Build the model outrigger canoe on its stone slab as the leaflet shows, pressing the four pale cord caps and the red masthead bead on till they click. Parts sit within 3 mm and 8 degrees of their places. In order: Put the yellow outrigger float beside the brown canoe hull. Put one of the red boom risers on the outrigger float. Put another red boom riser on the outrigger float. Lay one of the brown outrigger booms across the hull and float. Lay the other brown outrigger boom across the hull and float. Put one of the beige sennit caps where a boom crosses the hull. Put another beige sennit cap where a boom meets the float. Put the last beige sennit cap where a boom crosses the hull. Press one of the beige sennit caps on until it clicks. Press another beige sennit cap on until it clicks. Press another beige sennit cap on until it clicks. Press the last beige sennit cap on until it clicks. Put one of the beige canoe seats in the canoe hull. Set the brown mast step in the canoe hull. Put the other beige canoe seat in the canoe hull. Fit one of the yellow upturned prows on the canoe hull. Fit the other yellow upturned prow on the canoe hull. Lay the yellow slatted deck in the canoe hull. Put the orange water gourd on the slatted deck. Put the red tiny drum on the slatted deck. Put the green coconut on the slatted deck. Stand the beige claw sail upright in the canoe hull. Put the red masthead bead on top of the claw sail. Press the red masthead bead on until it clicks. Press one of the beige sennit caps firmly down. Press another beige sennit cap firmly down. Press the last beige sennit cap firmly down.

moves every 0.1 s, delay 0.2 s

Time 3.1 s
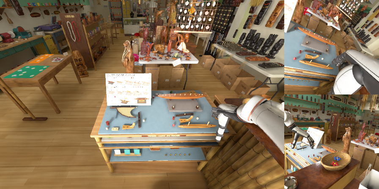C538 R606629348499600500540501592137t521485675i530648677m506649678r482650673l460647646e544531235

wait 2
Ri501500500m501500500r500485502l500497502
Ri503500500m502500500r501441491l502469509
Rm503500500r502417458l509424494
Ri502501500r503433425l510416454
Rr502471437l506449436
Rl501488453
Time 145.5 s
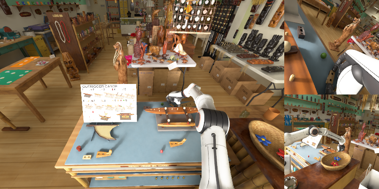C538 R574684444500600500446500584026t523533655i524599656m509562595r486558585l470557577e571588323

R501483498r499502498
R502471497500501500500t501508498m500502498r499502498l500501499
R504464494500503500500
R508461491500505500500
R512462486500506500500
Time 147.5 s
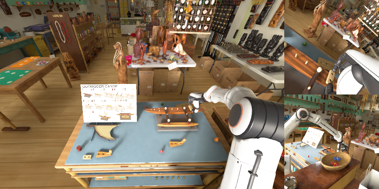C538 R602661414500600501499499600027t523533655i523599657m509564589r486560580l469559572e571551295

hold
hold
R500500499
hold
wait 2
R500500499501502501500
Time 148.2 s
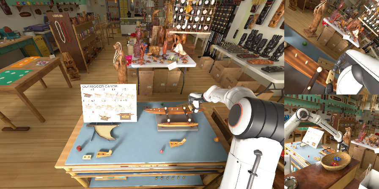C538 R602661414500600501499499600027t523533655i523599657m509564589r486560580l469559572e571551295

R500501499
R500504499501502501500
R500506500
R500508499
R500506499
hold
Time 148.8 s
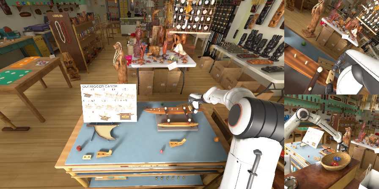C538 R602663414498600502502498600027t523533655i523599657m509564589r486560580l469559572e571551295

hold
R500499499t501506499i501493498r500501499
R500498499t500502499i500498499
R500497499t500499500i500501500r500499500
Rt500499500i500501500r500499500
Rt500498500i500502500
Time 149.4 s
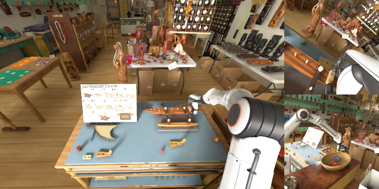C538 R602665414498600502502498600028t523533655i523599657m509564589r486561580l469559572e572552296

Rt499498502i499502501
Rt498496505i498504506m500499502r500500502l500499502
Rt497498505i499503506m500499508r500499502l500500504
R500498499t499500502m500499508r500498508l501497507
R500493499t500501501m500500509r500499506l501499504
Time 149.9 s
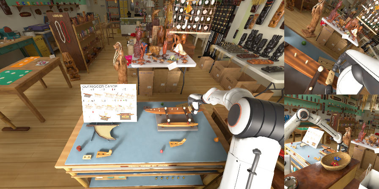C538 R602664414498600502502498600034t522529657i523603659m509564590r486560580l469559573e572552296

R500486499t501500501m500499508r500499504l501498506
R500477498m500499506r500500503l501498504
R500472498m500499504r500500503l501498504
R501475499r500500503l500500502
R500485499r500500503l500500502
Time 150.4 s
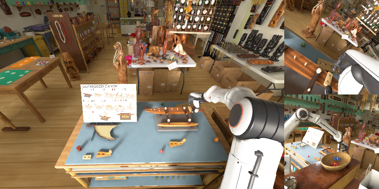C538 R602659414498600502502498600034t522528661i522605663m509562604r486557588l470556582e571550294

R500493499r500500503
hold
hold
hold
Rt500499502i499502502
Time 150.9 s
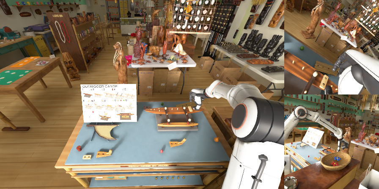C538 R602652414498600502502498600034t522528661i522605663m509562605r486557593l469555585e570548291

Rt501492507i498511509
Rt503478514i498527514
Rt500466513i500536510
Rt496471506i502528502
Rt499482500
Rt500491498
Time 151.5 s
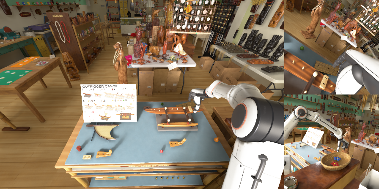C538 R602652414498600502502498600083t523498677i520642678m509562605r486557593l469555585e570548291

hold
Ri500506498
hold
hold
R497499500t500511501i500496500
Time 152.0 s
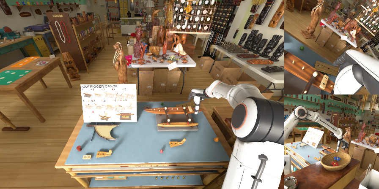C538 R602652414498600502502498600097t522485675i522643678m509562605r486557593l469555585e570548291

R492499501t500517502i500490501
R485498502t500516501i500491500
R479498504500501500500t500514500i500494498
R472498505500502500500t500512500i500493499
R467497506t500513500i500489500
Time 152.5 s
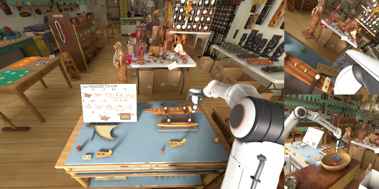C538 R597652415498600502502498600074t522502677i522632679m509562605r486557593l469555585e568548291

R466496507500501499500t500512500i500488500
R466497507500502500500t500510500i500489500
R466497507500502500500t500509500i500489500
R466497506500502500500t500509500i500488500
R466497506t500509500i500488500
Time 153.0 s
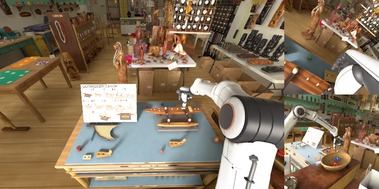C538 R580651419499600502506498600047t522521677i522616678m509562605r486557593l469555585e562547292

R466497506500501500500t500509500i500489500
R466497507500502500500t500501500i500497500l501500499
R466497507500502500500t500506499i500492499m500500497r500500498l501501497
R466497506500501500500t499502500i499497500m500501500r500500501l501500500
R466497506500501500500t500503499i500495499m499500500r499500500l500500501
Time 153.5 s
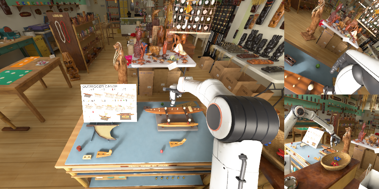C538 R561650424499600501510499600029t522531677i522602678m509562605r486557593l470555584e555547294

R467497506500502500500t500499500i500501500m500500502r500500501
R466497507500502500500t500500501m500500501
R467499506t500500501
R467500506500501500500
R468503505500502500500
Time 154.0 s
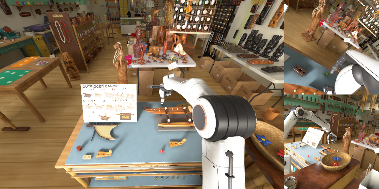C538 R545649428499600501513499599025t521534676i522598678m509562605r486557593l470555585e548549296

R469505506500502500500
R470507506
R473511505500501500500
R476515504
R479518503500501500500
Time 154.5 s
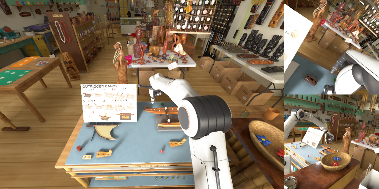C538 R526652432500600500516500599025t521534677i522599678m509562605r486557593l470555585e541553301

R484522502
R488523502
R494520501
R498516499
R499511498
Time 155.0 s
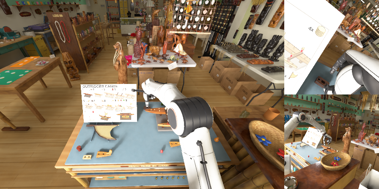C538 R517663434500600499517501599025t521534677i522599678m509562605r486557593l470555585e536560307

R500507498
hold
hold
hold
hold
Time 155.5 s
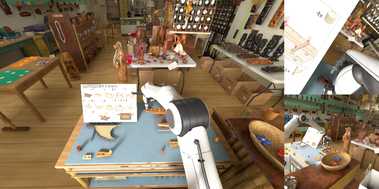C538 R516669434500600499517501599025t521534677i522599678m509562605r486557593l470555585e535562309

hold
R501498499
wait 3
R501503499
R501508499
R500514498
R500517498
R500515498
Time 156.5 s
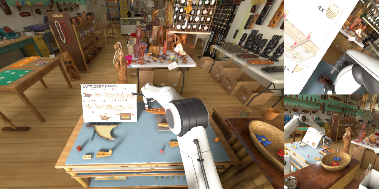C538 R516671434500600499517501599025t521534677i522599678m509562605r486557593l470555585e535562309

R501509499
R501502499
hold
hold
Rt500506500i499496500
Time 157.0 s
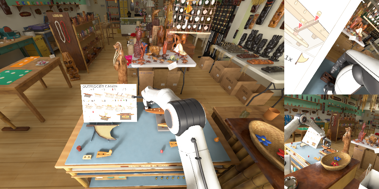C538 R516677434500600499517501599025t521534677i522599678m509562605r486557593l470555585e535565311

hold
Rt500506500i500496500
Rt500505500i500495500
Rt500505500i500495500
Rt500504500i500495500
Rt499505500i500495500
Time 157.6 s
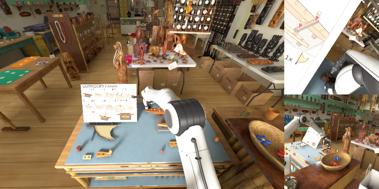C538 R516677434500600499517501599015t522542677i522594678m509562605r486557593l470555585e535565311

Rt499505500i500495500
Rt500501500i501494500
Rt501505498i501495498m500500499l500500499
Rt501511496i501490496m500500496r500500496l501501497
Rt502517494i502487495m500499495l501501496
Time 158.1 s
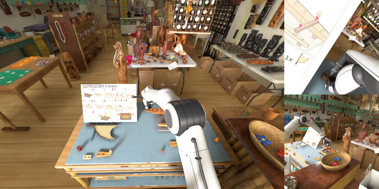C538 R516677434500600499517501599008t521546677i522589679m509562605r486557593l470555585e535564311

R501495499t501516495m500500495r500500496l501501496
R501488499t501514496i502486496m500500495r499500496l501501496
R504478497m500500496r499500496
R508469495m500500496r500501496l500501497
R515466493500499500500m500500496r500501496l500500497
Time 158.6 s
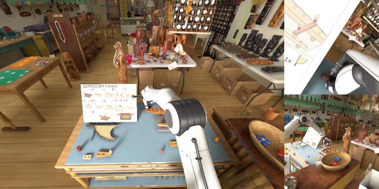C538 R516676434500600499517501599006t521548676i522588678m509562600r486557589l470557580e535564310

R523468491500498500500m500500496r500501496l500501497
R531472489500497501500m500500496r500501496l500501497
R536475486499496501500
R540479485499496500500m500501497r499502498l500501498
R543483483499496500500
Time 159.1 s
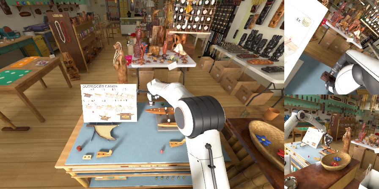C538 R526659431500600500514500599006t521548676i522588678m509562592r486558582l469558574e541554302

R545486482499496500500
R547487482500496500500
R546488483500496500500
R546490483499496500500
R543495484499496500500
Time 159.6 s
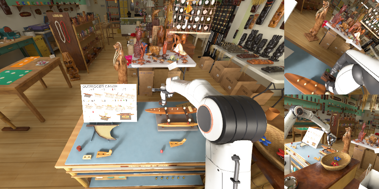C538 R549651422500600500506500600006t521548676i522588678m510563589r486560580l469559572e550546293

R538504485499496500500
R526509489
R513511494
R505508497
hold
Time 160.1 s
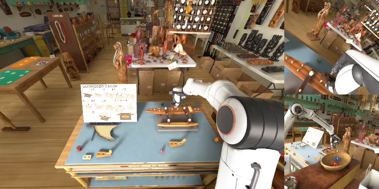C538 R569650414499600500499500600006t521548676i522588678m510563589r485560580l469559572e557544288

R500499499500500499500
hold
R500499499
R501500498
R501502498500499501500
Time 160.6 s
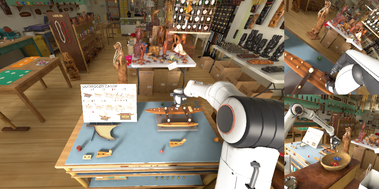C538 R570653414500600499500501600006t521548676i522588678m510563589r485560580l469559572e558544289

R501504498499499502500
R501507498
R500508498
R500508498
R500507499
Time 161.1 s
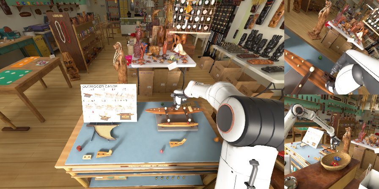C538 R570655413499600498499502600006t521548676i522588678m510563589r485560580l469559572e558545290

R500506499
R500504499
hold
hold
R501499498t501507498i501493498
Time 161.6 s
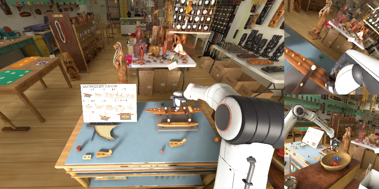C538 R570659414499600498499502600006t521548676i522587678m510563589r485560580l469559572e559546291

Rt500501500i500499500
Rt500499500i500501500
R500498499t500498500i500501500
Rt500498500i500502500
Rt500498500i500502500
R501499499t500491500i500508500m500501504r500500504l501498503
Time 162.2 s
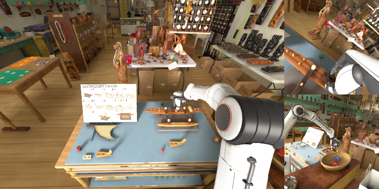C538 R570658413499600498499502600010t521545676i522590678m510563589r485560580l469559572e559546291

Rt500490500m500499506r500498505l501497505
Rm499499511r501496506l501497508
Rm499499511r500498507
R500498499m500500503r500500506l500500504
R500491499i499500500m500500503r500501505l500500502
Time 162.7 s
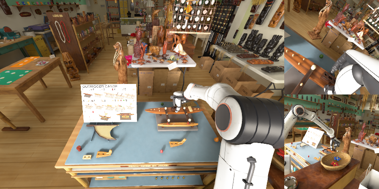C538 R570659413499600498499502600023t521535676i522598678m509562597r486558585l469556578e559546291

R500483498m500500503r500500503l501500503
R500480498r500500503l501500502
R501483499l501500502
R501491499
Rm500500501
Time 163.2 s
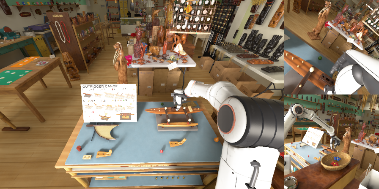C538 R570652413499600499499501600024t521535676i521599678m509561604r486557593l470556584e558544289

R500499499
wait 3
Rt500498501i500502501
Rt500488502i499515502
Rt500471503i499532502
Rt500459499i500536499
Rt501468497i501531495
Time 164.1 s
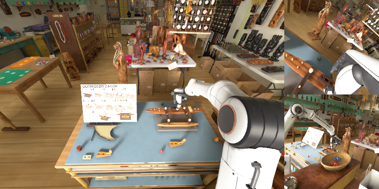C538 R570651413499600498499502600031t521531678i521604679m509561605r486557594l470556585e558544289

Rt500479496
hold
Rt500496499
hold
hold
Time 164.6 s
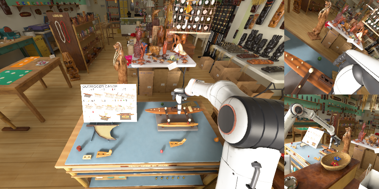C538 R570651413499600498499502600097t521486676i521647676m509561605r486557594l470556585e558544289

hold
R497494497t500503501i500490502
R492489494t500508501i500484502
R478490486t500512501i500483501
R466496479t500512500i500487500
R458501476t500511500i500488500
R457503475t500512500i500487500
